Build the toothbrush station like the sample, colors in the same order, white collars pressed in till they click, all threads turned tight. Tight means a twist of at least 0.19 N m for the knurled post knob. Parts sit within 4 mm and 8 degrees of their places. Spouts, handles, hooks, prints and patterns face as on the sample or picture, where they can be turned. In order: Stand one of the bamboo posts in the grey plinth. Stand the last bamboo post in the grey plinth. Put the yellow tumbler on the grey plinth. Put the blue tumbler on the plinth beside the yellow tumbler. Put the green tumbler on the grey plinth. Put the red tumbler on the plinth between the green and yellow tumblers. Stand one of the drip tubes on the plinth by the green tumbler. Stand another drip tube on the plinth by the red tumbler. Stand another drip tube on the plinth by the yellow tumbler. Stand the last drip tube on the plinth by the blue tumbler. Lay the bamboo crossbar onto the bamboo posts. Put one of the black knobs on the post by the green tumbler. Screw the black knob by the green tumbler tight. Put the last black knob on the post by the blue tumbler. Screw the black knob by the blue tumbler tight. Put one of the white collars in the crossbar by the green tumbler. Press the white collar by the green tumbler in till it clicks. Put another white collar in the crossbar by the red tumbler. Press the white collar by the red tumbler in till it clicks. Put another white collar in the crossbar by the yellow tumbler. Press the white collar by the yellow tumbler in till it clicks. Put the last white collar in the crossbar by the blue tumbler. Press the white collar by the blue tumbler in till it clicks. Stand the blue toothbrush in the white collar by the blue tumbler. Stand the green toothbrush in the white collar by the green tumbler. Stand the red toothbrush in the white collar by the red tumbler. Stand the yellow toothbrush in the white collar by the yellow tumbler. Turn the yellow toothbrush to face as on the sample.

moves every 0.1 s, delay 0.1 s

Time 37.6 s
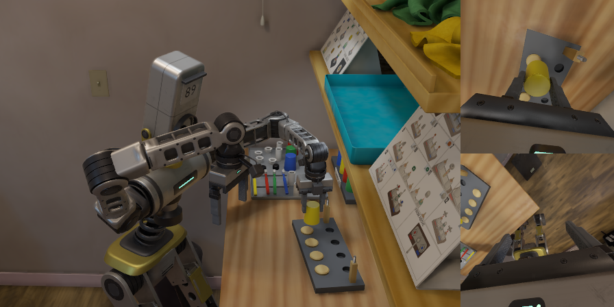C527 R499681521500600500448500415110e431644503 L567749617500600500599500513047e546699684

L498517473
L499517486
L500511495
L500504498
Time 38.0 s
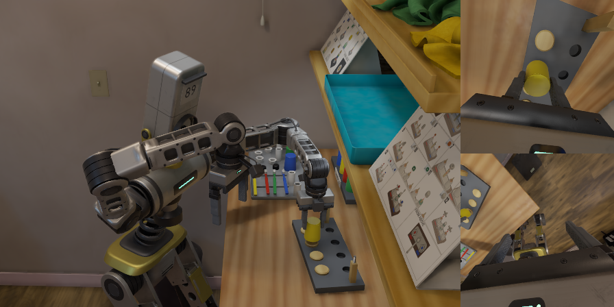C527 R499681521500600500448500415110e431644503 L566756607500600500599500513047e550701677

hold
hold
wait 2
L500504501
L500507501
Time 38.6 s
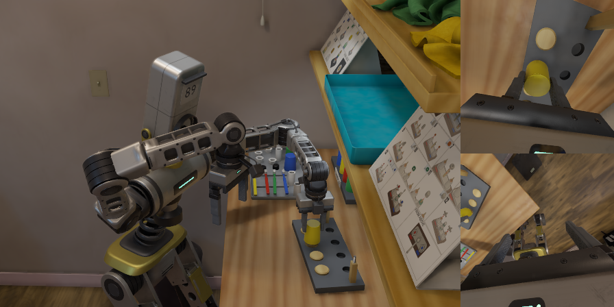C527 R499681521500600500448500415110e431644503 L566756607500600500599500513047e550702677

L500509501
L500509500
L500507500
L500504500
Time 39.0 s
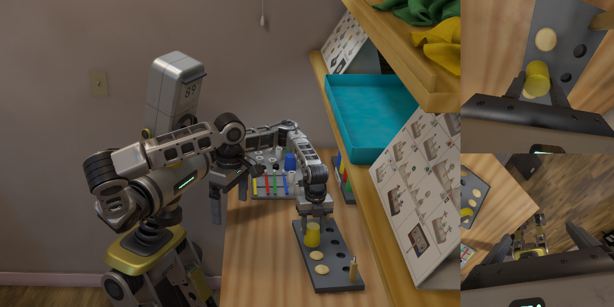C527 R499681521500600500448500415110e431644503 L566760607500600500599500513047e550703677

L500502500
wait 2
L500501500500500500516
L500499500
L500495502
L499490505
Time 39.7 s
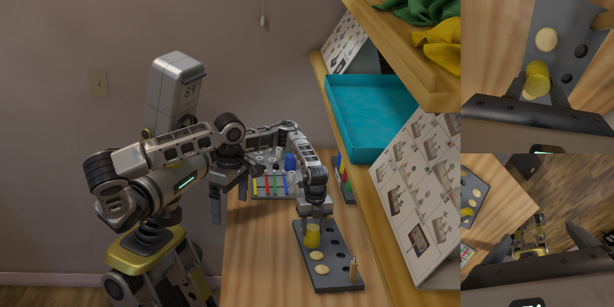C527 R499681521500600500448500415110e431644503 L566760607500600500599500513047e549703678

L499486512
L498483522
L498484537
L497486548
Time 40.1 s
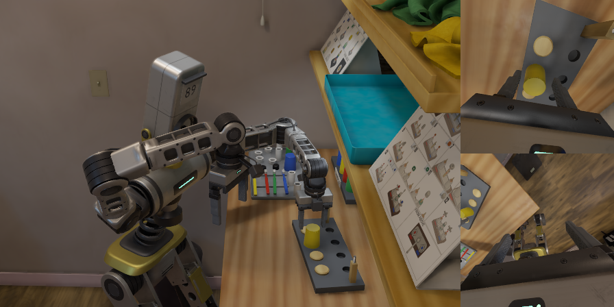C527 R499681521500600500448500415110e431644503 L566754614500600500599500513063e545701686

L496489555
L496493557
L497496558
L497496558
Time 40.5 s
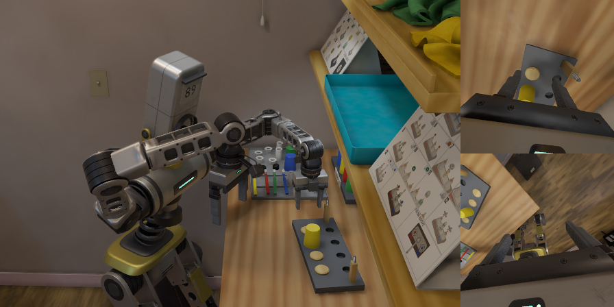C527 R499681521500600500448500415110e431644503 L565750638500600499599500513063e529700703

L497497558
L497498558
L497498558e462503518
L497497557e464504514
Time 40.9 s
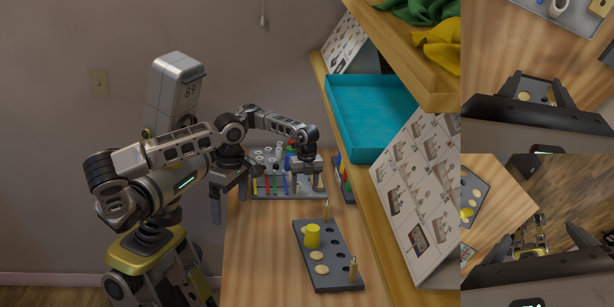C527 R499681521500600500448500415110e431644503 L565749663500600499599500513063e511700714

L496497557e467503511
L496497558e471501507
L496498558e474502504
L496499558e478501504
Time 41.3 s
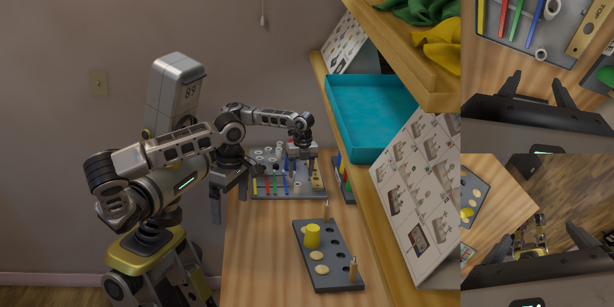C527 R499681521500600500448500415110e431644503 L564748687500600499599500513063e498702718

L496500558e484501502
L496500558e487500502
L496501557501501500500e491499501
L496503557e495501500
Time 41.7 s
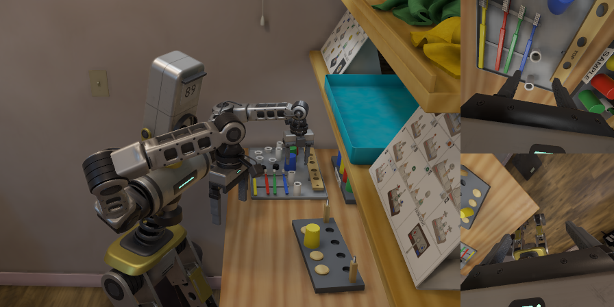C527 R499681521500600500448500415110e431644503 L564748712500600499599500513063e492702719

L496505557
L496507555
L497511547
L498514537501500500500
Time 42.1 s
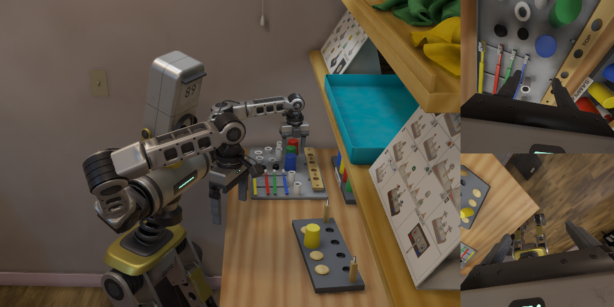C527 R499681521500600500448500415110e431644503 L563750736500600499599500513063e493701719

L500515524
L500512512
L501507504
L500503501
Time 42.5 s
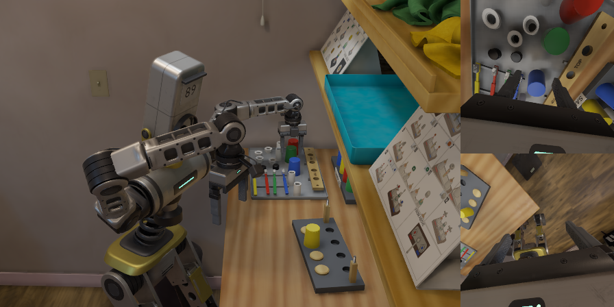C527 R499681521500600500448500415110e431644503 L563755745499600500599501513063e496701719

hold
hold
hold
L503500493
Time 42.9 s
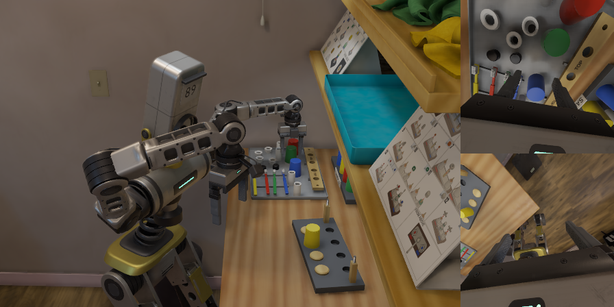C527 R499681521500600500448500415110e431644503 L563756745500600500599500513063e496701719

L506500485e501503500
L508499477e500504500
L509499474
L507500479
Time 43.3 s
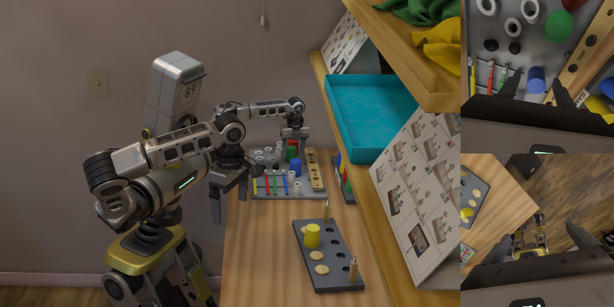C527 R499681521500600500448500415110e431644503 L565756736500600500599500513063e495702719

L505500487
L502500494
L501500498
hold
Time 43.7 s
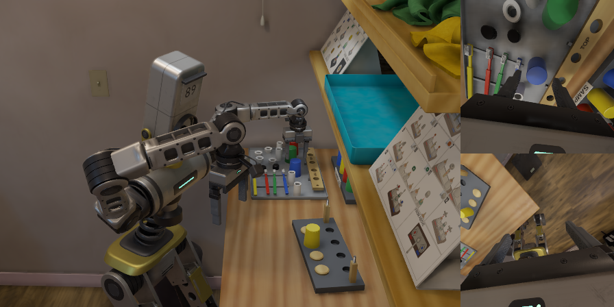C527 R499681521500600500448500415110e431644503 L567756733500600500599500513063e496702719

hold
L500507500499500499500
L500515499
L499521500
L500522500
